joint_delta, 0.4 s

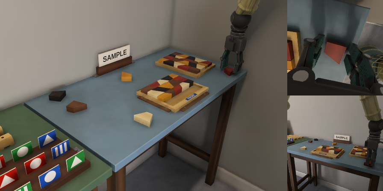R joints 156 22 -53 119 14 -30 50, 395 -694 34, 0 0 -100, -88 47 0, 58. Torso joints 476. Camera 440 600 530, 25 -84 -48, -95 -31 4

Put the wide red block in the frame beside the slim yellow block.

R500501499500500500499481
